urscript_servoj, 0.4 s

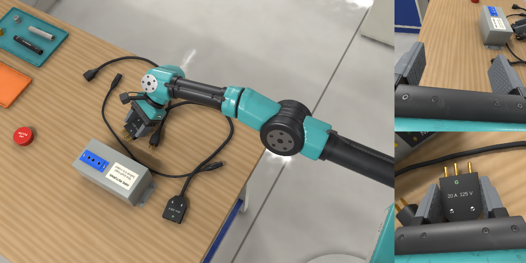R joints -4 81 18 27 62 106, 917 -82 22, 31 69 -65, 91 -41 0, 54. L joints -3 17 143 4 -58 154, 546 277 200, 98 -8 -20, -9 -99 -7, 94. Camera 393 279 1107, 28 -36 -89, -87 -49 -8
servoj([-0.0653, 1.4066, 0.3185, 0.4796, 1.0851, 1.8430]) # right
rq_move(110) # right
servoj([-0.0601, 0.2954, 2.4906, 0.0649, -1.0048, 2.6911]) # left
rq_move(0) # left

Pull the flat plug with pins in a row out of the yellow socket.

rq_move(61) # right
